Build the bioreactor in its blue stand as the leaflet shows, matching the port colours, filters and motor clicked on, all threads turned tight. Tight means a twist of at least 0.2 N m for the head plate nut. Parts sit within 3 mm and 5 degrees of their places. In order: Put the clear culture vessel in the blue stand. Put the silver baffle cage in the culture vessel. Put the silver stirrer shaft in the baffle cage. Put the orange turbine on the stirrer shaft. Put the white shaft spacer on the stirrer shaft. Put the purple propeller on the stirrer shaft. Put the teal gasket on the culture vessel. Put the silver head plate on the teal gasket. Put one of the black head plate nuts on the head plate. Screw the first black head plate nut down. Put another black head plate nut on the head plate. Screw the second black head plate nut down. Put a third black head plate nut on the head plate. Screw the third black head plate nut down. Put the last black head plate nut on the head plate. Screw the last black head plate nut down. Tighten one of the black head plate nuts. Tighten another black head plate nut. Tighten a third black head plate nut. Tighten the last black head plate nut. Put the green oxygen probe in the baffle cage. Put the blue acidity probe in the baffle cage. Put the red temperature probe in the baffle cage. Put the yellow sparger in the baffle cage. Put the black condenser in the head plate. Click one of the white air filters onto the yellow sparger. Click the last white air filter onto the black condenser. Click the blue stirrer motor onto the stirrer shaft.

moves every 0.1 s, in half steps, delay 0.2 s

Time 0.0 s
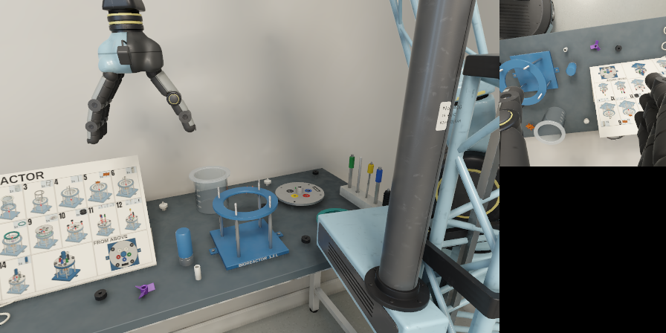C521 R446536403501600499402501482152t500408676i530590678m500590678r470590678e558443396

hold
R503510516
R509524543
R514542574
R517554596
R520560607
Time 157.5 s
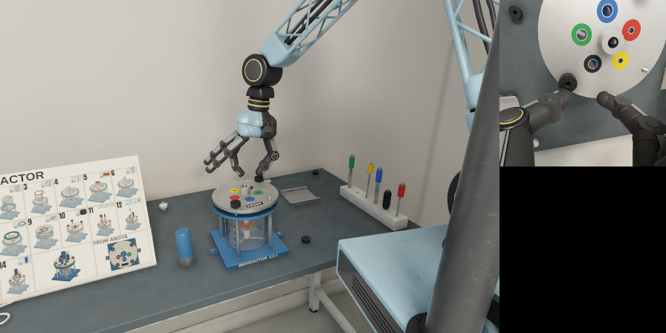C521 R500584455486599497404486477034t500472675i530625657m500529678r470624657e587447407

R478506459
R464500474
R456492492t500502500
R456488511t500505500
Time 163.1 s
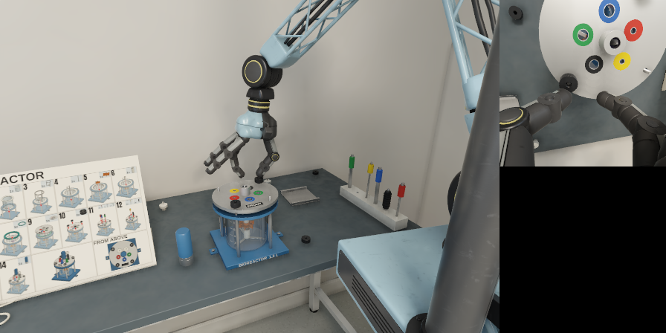C521 R500585455486599496404486477034t500472675i530625657m500529678r470624657e587448407

R514506496t500496501
R506500500t500500501
Rt500502500
Rt500503499
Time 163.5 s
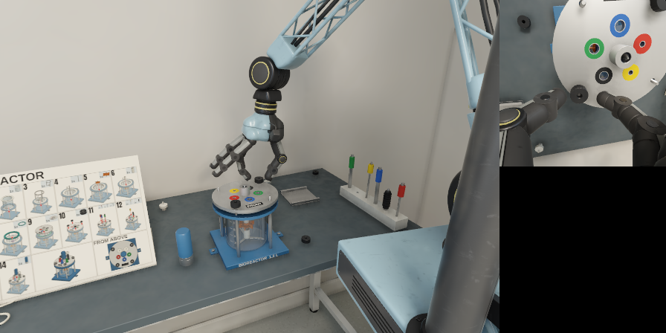C521 R504586453486599496404486477040t500466676i530625657m500529678r470624657e589446404

R498498499
R489498496
R482500492
R482500479
R484500465t500502500
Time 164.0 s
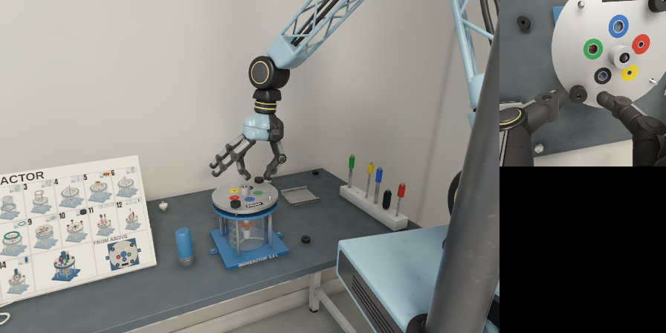C521 R503586452486599496404486477038t500468676i530625657m500529678r470624657e588446404

R474498462t500505500
R463496473
R456490494t500507499
R456488511t500507499
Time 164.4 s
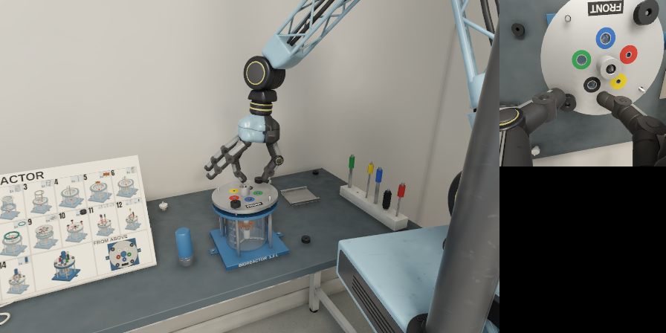C521 R500585447487599496404486477042t500464676i530625657m500529678r470624657e587446402

R469492530t500504499
R487500540t500501500
R511508544t500498500
R527512538
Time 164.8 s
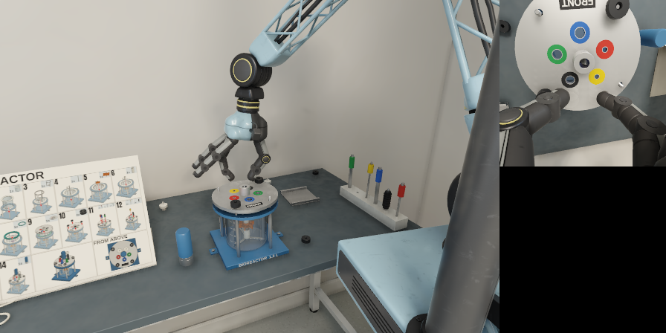C521 R492583448487599496404486477035t500471676i530625657m500529678r470624657e583447405

R539510523
R539506504
R535502482t500495501
R528502467
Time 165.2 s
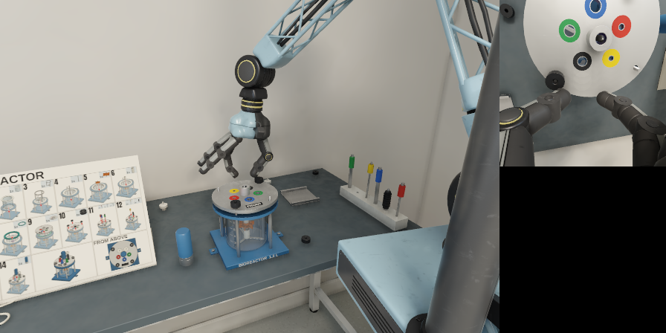C521 R496585456486599496404486477034t500472675i530625657m500529678r470624657e585449409

R513502454t500494502
R497504451
R480504460
R466504470t500498501
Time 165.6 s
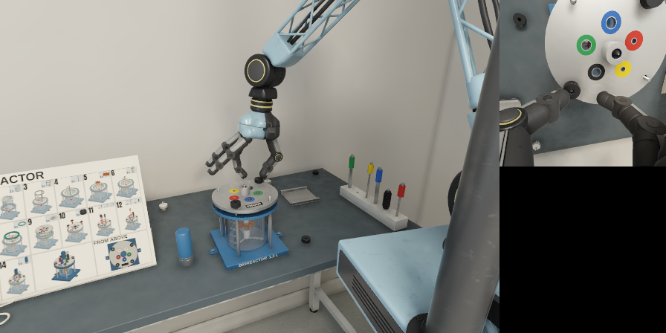C521 R501584452486599496404486477037t500469675i530625657m500529678r470624657e588446403

R456496492
R455492510t500502500
R469492530t500503500
R484496548t500505499
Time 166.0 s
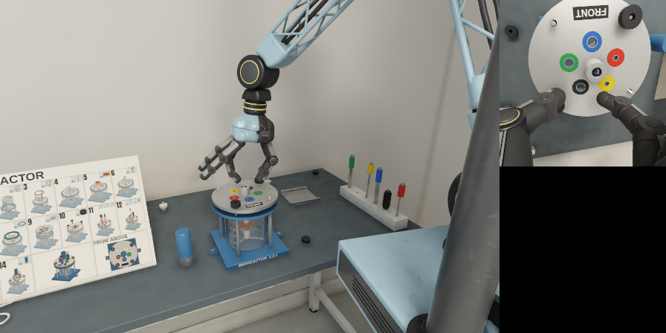C521 R496584446487599496404487477041t500465677i530625657m500529678r470624657e585446402

R508506545
R528510537
R539508521
R541504505
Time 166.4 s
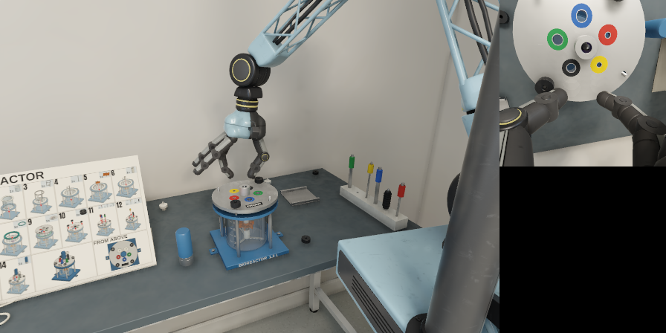C521 R492584453487599496404486477038t500468676i530625657m500529678r470624657e583449408

R535502484t500496501
R526502471
R525508475t500496501
R524510491t500496501
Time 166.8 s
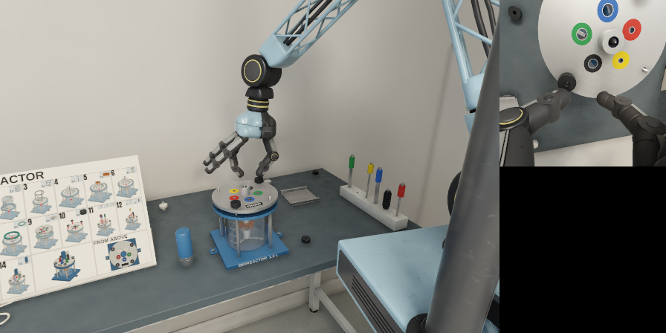C521 R499584455486599496404486477034t500472675i530625657m500529678r470624657e587447406

Rt500496501
R506502502
Rt500501500
hold
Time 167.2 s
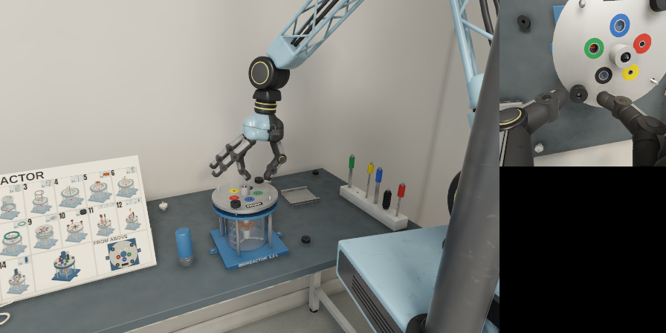C521 R504586453486599496404486477038t500468676i530625657m500529678r470624657e589446404

R500494500m500499500
R503468499500498500500
R510444495501492498500
R536452480501468496500
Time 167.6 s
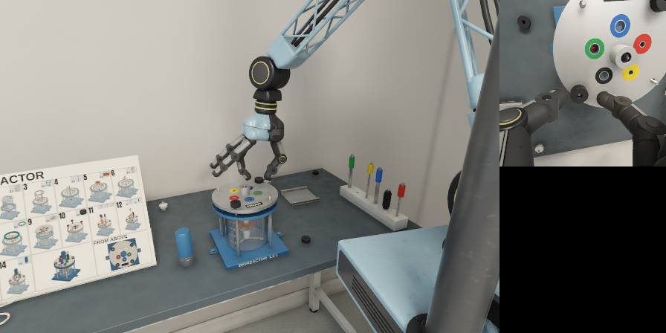C521 R504586453486599496404486477038t500468676i530625657m500529678r470624657e589446404

R564482466502442494500
R581510459502428494500
R586524457502424494500e531488470
R584538456504424493500e528490473
